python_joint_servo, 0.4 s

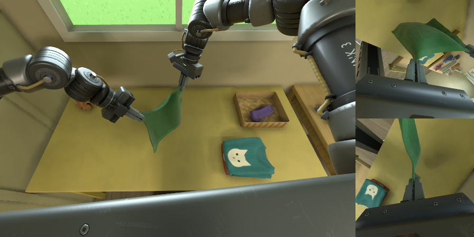R joints 105 7 -128 72 -46 42 35, 582 -69 1126, -22 27 -94, 77 64 0, 3. L joints 78 42 -83 118 -59 4 -167, 444 104 1125, -5 -59 -81, 48 -73 49, 3. Torso joints 922. Base. Head -6 57. Camera 120 -7 1604, 54 -5 -84, -10 -100 0
right.servo_j([1.831, 0.119, -2.240, 1.258, -0.807, 0.734, 0.607])
right.gripper.move(0.003)
left.servo_j([1.368, 0.725, -1.457, 2.066, -1.032, 0.071, -2.913])
left.gripper.move(0.003)
torso.move(0.922)
base.move(0.000, 0.000, 0.000)
head.move(-0.100, 1.001)

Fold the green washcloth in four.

right.servo_j([1.832, 0.118, -2.241, 1.257, -0.807, 0.735, 0.605])
right.gripper.move(0.000)
left.servo_j([1.368, 0.724, -1.457, 2.066, -1.032, 0.071, -2.914])
left.gripper.move(0.002)
head.move(-0.098, 1.000)
